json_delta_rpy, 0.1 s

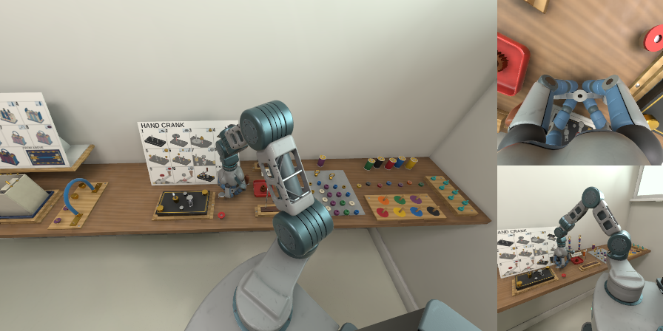R 459 -221 18, 0 0 -100, 83 55 0, 19, tips 0 -19 156, 19 0 157, 0 19 157, -19 0 157. Base. Head -43 45. Camera 0 107 742, 52 -48 -71, -68 -73 0

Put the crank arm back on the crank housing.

{"arm": {"position": {"x": 0.7, "y": 0.7, "z": 10.3}, "grip": 0.03}}
